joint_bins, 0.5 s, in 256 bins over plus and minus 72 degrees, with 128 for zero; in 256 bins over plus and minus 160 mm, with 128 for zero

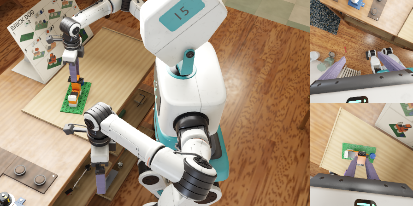R joints 101 57 -97 103 96 -91 57, 457 -289 125, 0 0 -100, -19 -98 0, 31. L joints -14 127 36 119 -50 87 -136, 337 283 268, 0 0 -100, 0 -100 0, 128. Torso joints 321. Base. Camera 300 973 1338, -10 -67 -74, -99 8 7

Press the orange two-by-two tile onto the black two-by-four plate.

127 128 128 128 127 129 128 1 128 128 128 128 128 128 128 255 128 128 128 128
